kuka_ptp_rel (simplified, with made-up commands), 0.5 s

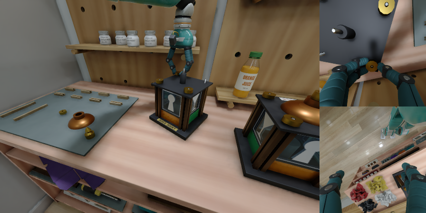R joints 109 108 -72 133 122 -98 -39, 270 -326 386, 0 0 -100, 0 100 0, 126, tips 0 -75 146, 12 74 147, -12 74 147. L joints 79 59 -65 64 -92 88 123, 574 356 183, 0 0 -100, -20 98 0, 18, tips 0 18 146, 12 -18 146, -12 -17 146. Torso joints 481. Base. Head 45 32. Camera 172 64 318, 60 60 -53, 71 -71 0

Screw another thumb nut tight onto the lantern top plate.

R: PTP_REL {A1 0.01, A2 -0.08, A3 0.00, A4 -0.01, A5 0.00, A6 -0.01, A7 0.07}
L: PTP_REL {A1 0.05, A2 0.02, A3 -0.21, A4 -0.14, A5 0.16, A6 -0.17, A7 -33.01}
L: GRIP(20.7)
L: SET_thumb({thumb_x 0.0, thumb_y 19.1, thumb_z 7.0})
L: SET_index({index_x 0.0, index_y -15.0, index_z 5.0})
L: SET_middle({middle_x 0.0, middle_y -12.4, middle_z 3.6})
